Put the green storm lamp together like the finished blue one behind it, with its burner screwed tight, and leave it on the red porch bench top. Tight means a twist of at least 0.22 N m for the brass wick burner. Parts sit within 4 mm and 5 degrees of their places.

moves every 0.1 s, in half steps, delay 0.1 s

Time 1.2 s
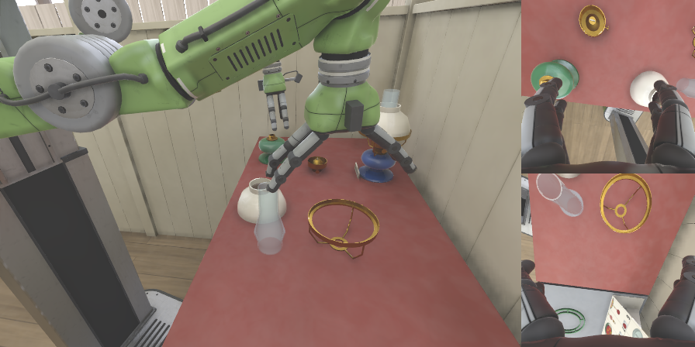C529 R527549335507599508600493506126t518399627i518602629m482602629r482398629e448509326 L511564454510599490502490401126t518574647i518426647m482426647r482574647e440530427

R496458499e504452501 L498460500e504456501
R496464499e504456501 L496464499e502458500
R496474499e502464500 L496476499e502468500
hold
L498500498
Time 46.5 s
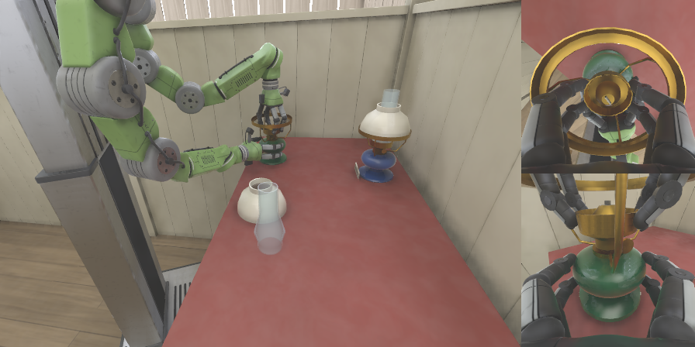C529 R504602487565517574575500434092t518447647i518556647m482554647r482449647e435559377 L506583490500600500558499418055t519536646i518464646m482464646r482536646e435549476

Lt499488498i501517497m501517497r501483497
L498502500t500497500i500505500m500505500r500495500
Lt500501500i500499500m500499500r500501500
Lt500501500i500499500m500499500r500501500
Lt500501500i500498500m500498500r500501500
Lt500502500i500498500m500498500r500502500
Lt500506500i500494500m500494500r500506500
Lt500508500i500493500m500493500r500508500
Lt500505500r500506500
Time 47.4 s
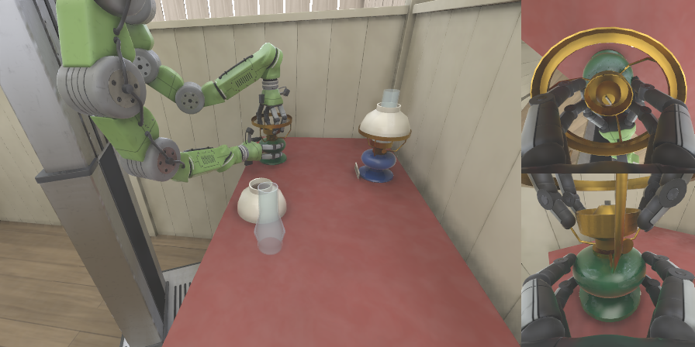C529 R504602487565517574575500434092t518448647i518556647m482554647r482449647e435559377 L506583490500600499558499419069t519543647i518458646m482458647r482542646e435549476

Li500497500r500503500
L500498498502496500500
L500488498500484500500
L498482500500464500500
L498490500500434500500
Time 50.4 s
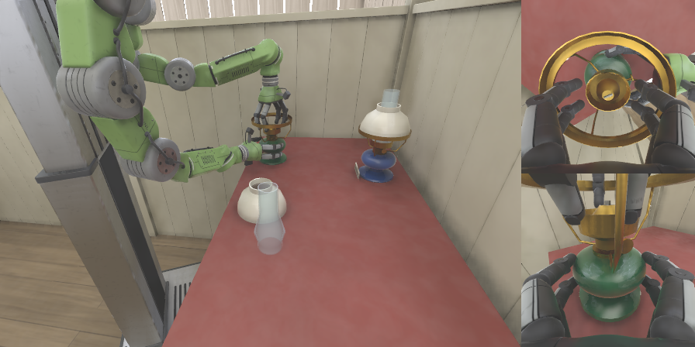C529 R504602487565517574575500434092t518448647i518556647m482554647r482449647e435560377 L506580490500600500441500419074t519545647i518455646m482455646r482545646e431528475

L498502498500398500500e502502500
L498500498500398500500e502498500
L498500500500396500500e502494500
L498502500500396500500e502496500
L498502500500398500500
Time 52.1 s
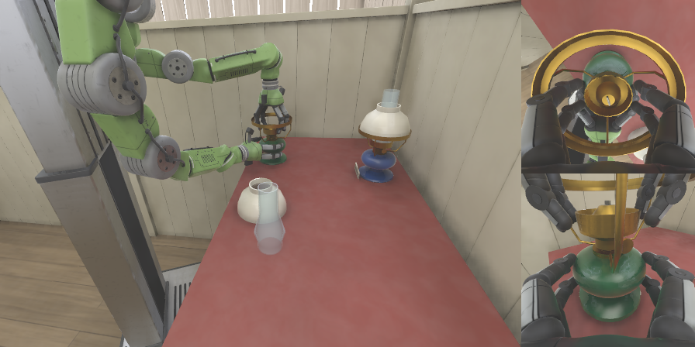C529 R504602487565517574575500434092t518447647i518556647m482554647r482449647e435558378 L506583491501600500579499439067t518542647i518458646m482458646r482542646e430523475

Lt500495500i500505500m500505500r500495500
Lt500495500i500505500m500505500r500495500
L498502498t501500500i500505500m500505500r500495500
Lt500501500i500505500m500505500r500501500
Lt500497500r500496500
Lt500489499i500513498m500513498r500486498
Lt500483497i500522495m500521495r500476495
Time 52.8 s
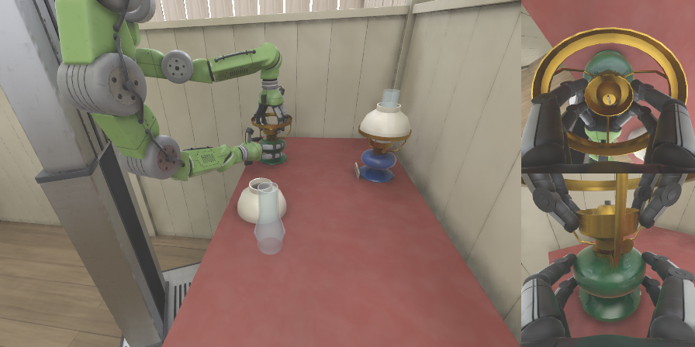C529 R504602487565517574575500434092t518447647i518556647m482554647r482449647e435558378 L506583490501600500579499439057t519538647i518464646m482465647r482538646e430523475

Lt500482496i500525494m500524494r500474494
L498502500500502500500
L498504500500516500500e502510500
L498508498500534500500
L498508498500564500500m500524494r500476495
L498508500500592500500
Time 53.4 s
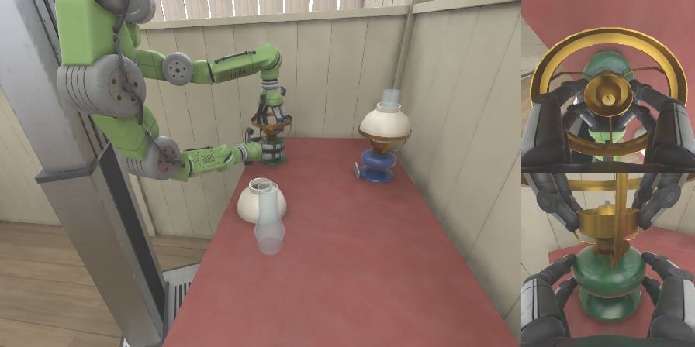C529 R504602487565517574575500434092t518448647i518556647m482554647r482449647e435559377 L506583490501600500566499425056t519536646i518464646m482465646r482537646e430526475

L496508499500604500500
L496508497500606500500
L496508497500608500500
L496508497500608500500e502520500
Re499500496 L496508497500606500500e502524500
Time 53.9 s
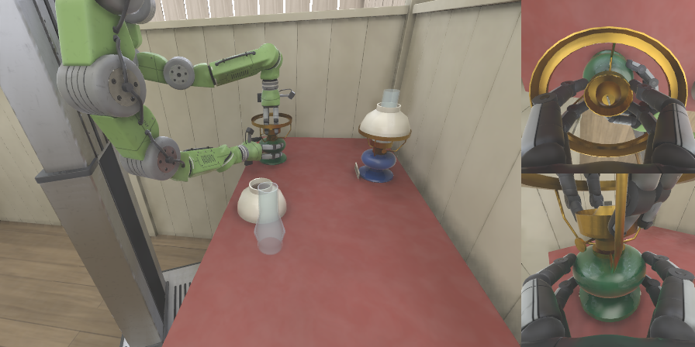C529 R504602487565517574575500434092t518448647i518556647m482554647r482449647e435559377 L506584490501600500474500403056t519536646i518464646m482465646r482537646e431530475

L496508497502606500500
L496508497502606500500
L496508497500606500500
L496508497500608500500
L496506497500608500500
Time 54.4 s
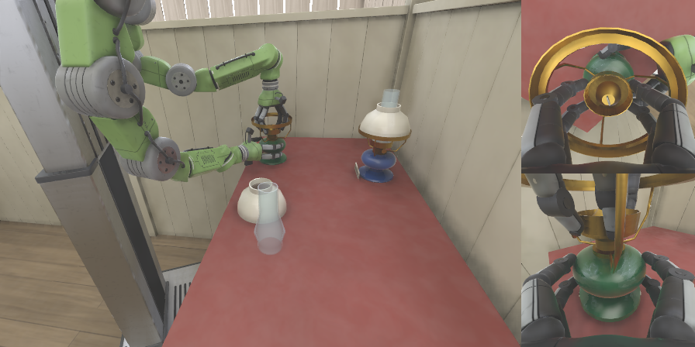C529 R504602487565517574575500434092t518448647i518556647m482554647r482449647e435559377 L507584490501600500405501470055t519536646i518464646m482465646r482536646e431535475

L496506499502606500500
Re500496498 L496506499502606500500e504522501
L494506499500606500500
L494506499500606500500
L496506499500608500500
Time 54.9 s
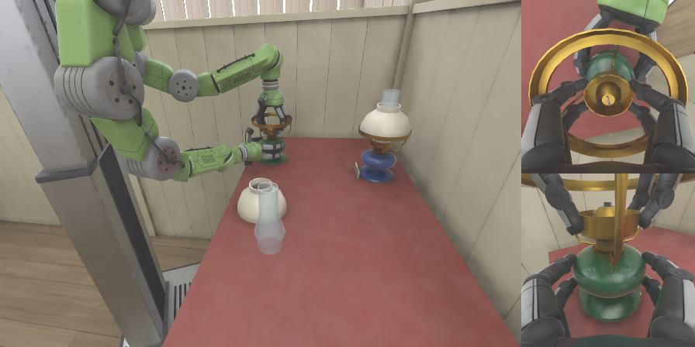C529 R504602487565517574575500434092t518447647i518556647m482554647r482449647e435559377 L507584490501600500423501564055t519536646i518464646m482465646r482536646e432540475

L496506499500608500500
L496506499500606498500
L496506499500606498500
L496506499502606500500
L496506499502606500500
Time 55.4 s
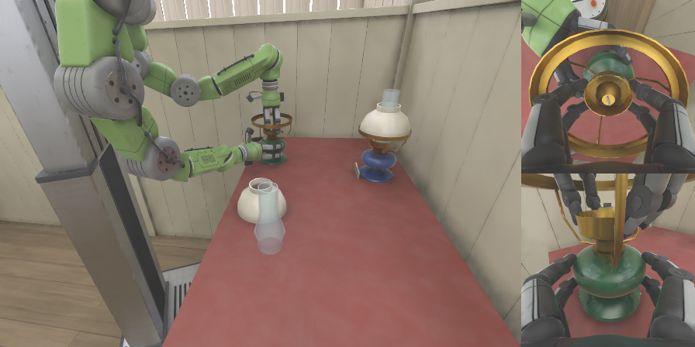C529 R504602487565517574575500434092t518447647i518556647m482554647r482449647e435559377 L507584490501600500514500599055t519536646i518464646m482465646r482536646e433544475

L496504499500608500500
L496504501500606500500e502500500
L496504501500606500500
L496504499500606500500e500498500
L496504499500606498500
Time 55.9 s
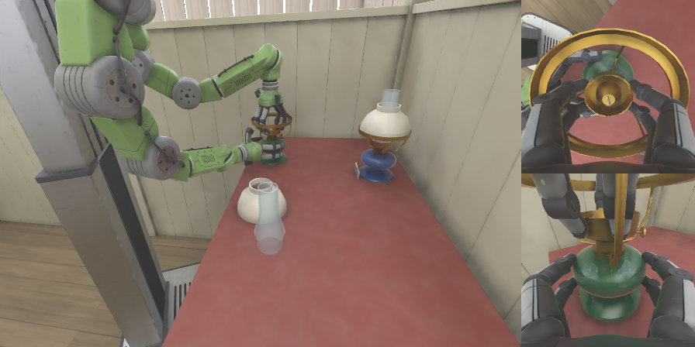C529 R504602487565517574575500434092t518447647i518556647m482554647r482449647e435559377 L506584490500600499591500541055t519536646i518464646m482465646r482537646e434545476

L498504500500602498500e500500500
L498504500502584500500
L498504500502566500500
L498504500500558500500
L498504500500554500500
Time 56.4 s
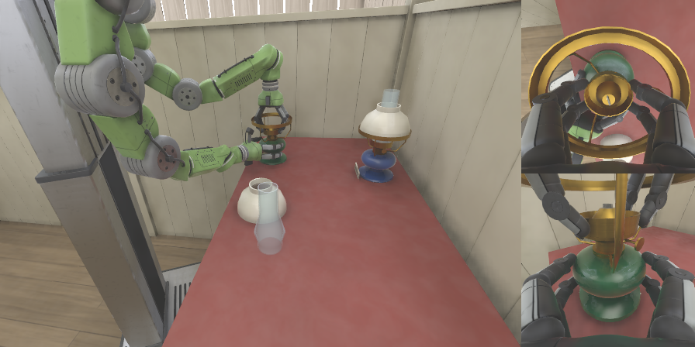C529 R504602487565517574575500434092t518447647i518556647m482554647r482449647e435558378 L506584490500600500593500463056t519536646i518464646m482465646r482537646e434546476

L498504500500554500500
L498504500500552500500
L498502500500534500500
hold
hold
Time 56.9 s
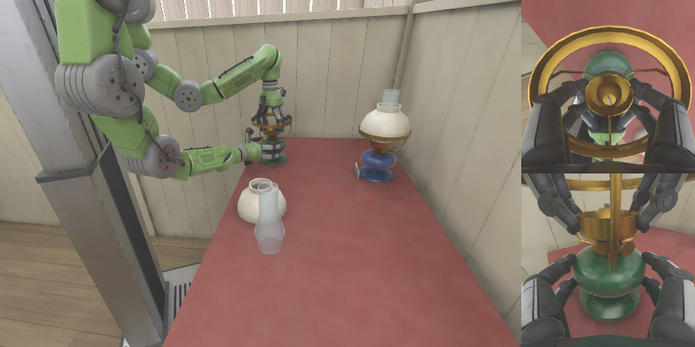C529 R504602487567517573574500432092t519447647i518555647m482553647r482449647e435558378 L506584490500600500573500432055t521536646i518465646m482467646r482537646e434548476

Rt500513500i500482501m500482500r500519499 Lt499488498i501518496m501516497r501481497
Rt500505500i500494501m500494501r500506500 Lt499496499i500506499m500506499r500494499
R498500500t500499500i500501500m500501500r500499500 Lt500501500i500499500m500499500r500501500
Rt499499500i500501500m500501500r500499500 Lt499501500i500499500m500499500r500501500
Rt499498500i500501500m500501500r500498500 Lt500502500i500498500m500498500r500501500
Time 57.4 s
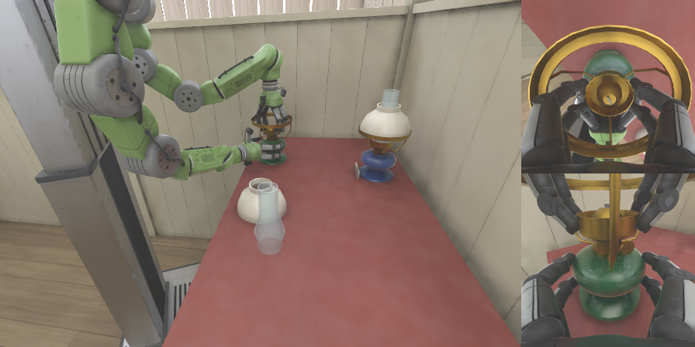C529 R504602487566517573574500433096t519445647i518557646m482555647r482448647e435558378 L506584490500600500572500431059t521538646i518463646m482465646r482539646e434548476

Rt500498500i500502500m500502500r500498500 Lt500502500i500498500m500498500r500502500
Rt500494500i500505500m500505500r500493500 Lt499505500i500494500m500493500r500505500
R498502500t500495500i500505500m500506500r500493500 Lt498508500i500492500m500489500r500507500
Rt500497500i500503500m500504500r500495500 Lt498505500i500494500m500491500r500504500
Ri500499500m500501500 Lm500496500r500502500
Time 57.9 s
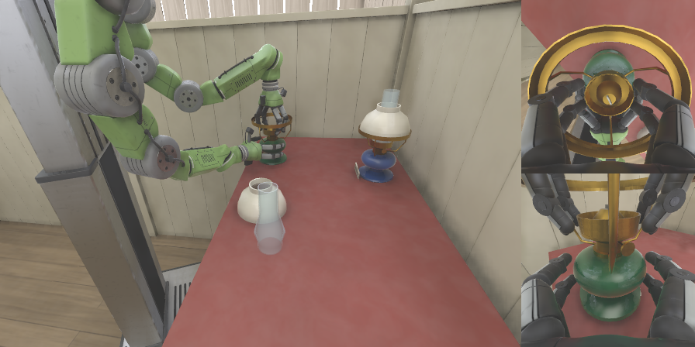C529 R503602487565517574575500434107t519439647i518562647m482561647r482441647e435558377 L506584490500600500571500430073t520545646i518456646m482456646r482545646e435548476

Ri500498500m500499500 L498498498t499500500
Rt500500499 L498488500500498498500
R498502498 L498476500500494498500
R491500490 L500454500500480500500
R481498479 L500438498500470500500
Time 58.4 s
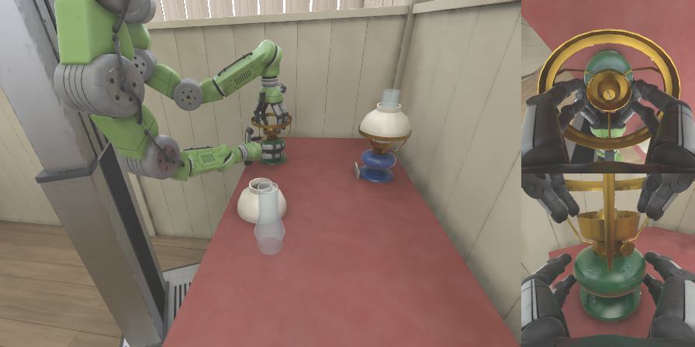C529 R503602487565517574575500434105t519440646i518561646m482560647r482440647e435558377 L506578490501600500576499435074t519545646i518455646m482455646r482545646e435544476

R467496464 L499434492498472500500
R459492453 L497438481496474499500
R456490446e478496434 L495452459494466497500e486436490
R455490450e482496434 L494466436492452497500e478446484
R466494462e491498466 L494476424490434496500e479464482
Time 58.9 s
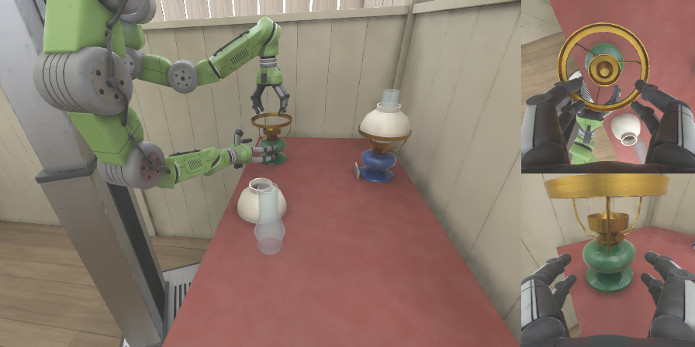C529 R492599475565518574575500434105t519440646i518561646m482560647r482440647e430557362 L506563482503600497593496465074t519545646i518455646m482455646r482545646e432529474

R478498474 L495484418488418498500
R488498488 L495490418486412500500e486496484
Re499496492 L495492418486412502500e492510485
L493494418483412503500e494510485
L494496416483412503500e492504487
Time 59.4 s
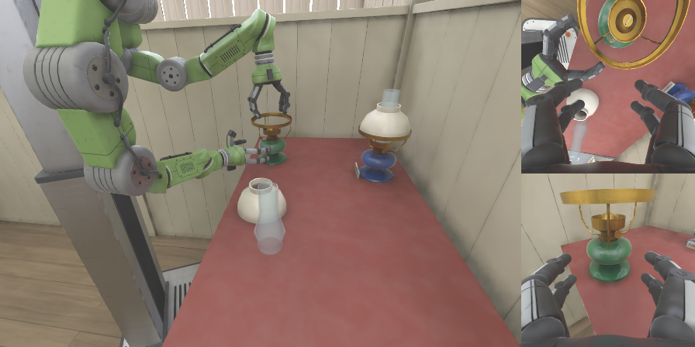C529 R489598471565517574575500434105t519440646i518561646m482560647r482440647e429556358 L505559459510599490589496545074t519545646i518455646m482455646r482545646e428529469

L492500416483412505500e490502486
L494498416481412505500e492500487
Re500494498 L494498416479412507500e496504487
L493500418478414509500e498504486
R500504500 L493502418476414510500e498500486
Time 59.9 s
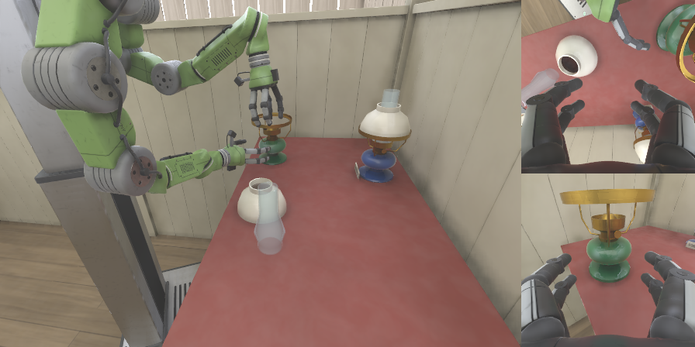C529 R489598471565517574575500434105t519440646i518561646m482560647r482440647e429556358 L503558435516597483526512596074t519545646i518455646m482455646r482545646e426531465

L494502416476414510500e500502486
L494500416476414510500e501500484
L491502417474414512500e499494484
L491504417471416514500e499492484
L493506418471416516500e505498481
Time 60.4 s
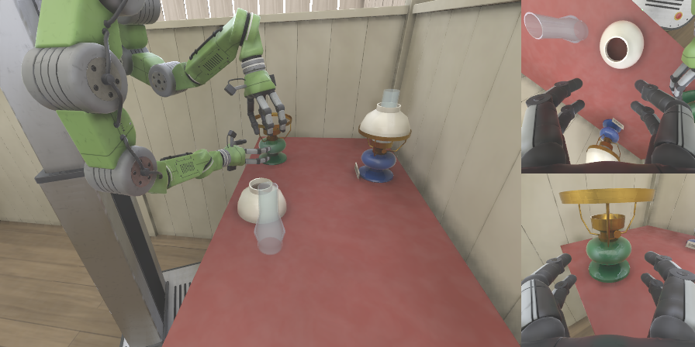C529 R489598471565517574575500434105t519440646i518561646m482560647r482440647e429556358 L502558412521595476447532579074t519545646i518455646m482455646r482545646e426530460

L493506418471416516500e508504477
L494506416469416517500e506500477
L494508416469418517500e506494477
L493508418468418519500e504492476
L493510420466418521500e506494475
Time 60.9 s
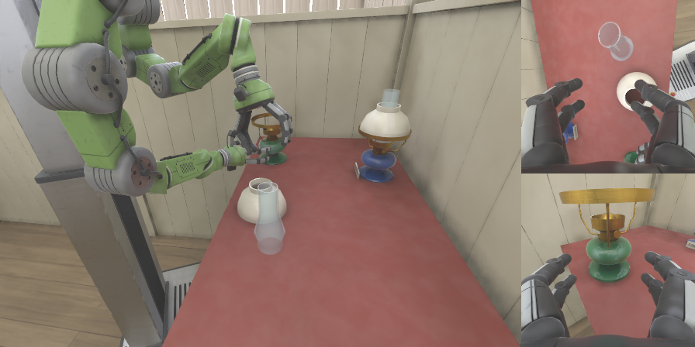C529 R489598471565517574575500434105t519440646i518561646m482560647r482440647e429556358 L501560388527591470405530506074t519545646i518455646m482455646r482545646e428530454

L493512420464420520500
L493516422466424521500
L494518428468430521500
L496518449473446516500
L497516471482466509500
